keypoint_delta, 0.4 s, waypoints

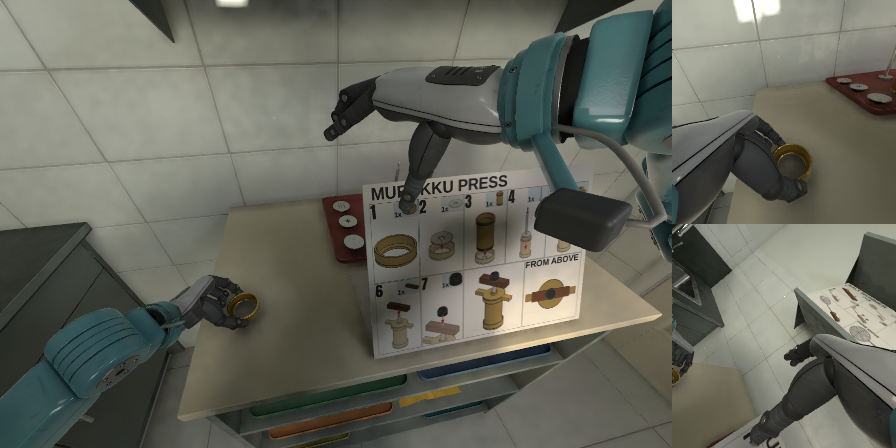R 39 125 252, -29 85 44, -68 -51 52, 96, tips 15 -12 123, 21 106 124, 4 106 125. L -190 434 263, 53 82 23, 38 1 -92, 36, tips 15 -11 124, 14 -81 125, 6 -45 63. Base. Head -10 40. Camera 456, 0 64 77, 100 0 0

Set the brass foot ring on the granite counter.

R500500500i500500500m500500500 L501503497493500518505499489t500489499i501511499m500500500 B500500500
